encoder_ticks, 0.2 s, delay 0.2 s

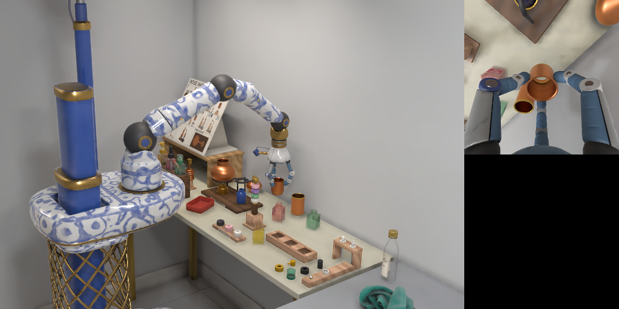R joints 9 58 12 69 -13 53 -6, 645 -29 110, 1 0 -100, 98 18 0, 45, tips 0 -30 146, 27 15 146, -27 15 146. Torso joints 495. Base. Camera -832 -1779 996, 55 77 -32, 82 -58 1
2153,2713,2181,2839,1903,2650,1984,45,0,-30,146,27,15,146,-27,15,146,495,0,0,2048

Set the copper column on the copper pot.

2111,2577,2192,2919,1922,2708,2035,30,0,-10,137,0,0,132,-1,1,132,495,0,0,2048
